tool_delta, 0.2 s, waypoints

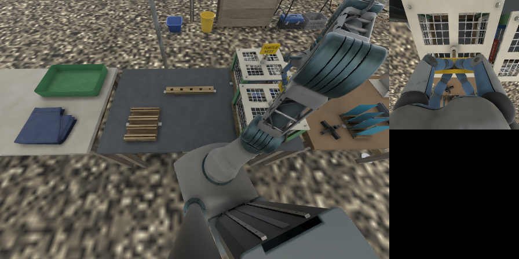R 441 453 456, 0 100 0, 71 0 70, 14, tips 0 -16 156, 17 0 156, 0 18 156, -18 0 156. Base. Camera 1533, 0 90 44, 100 0 0

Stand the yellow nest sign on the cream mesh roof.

R500500507500500500486t500523486i466500475m498463472r537500472
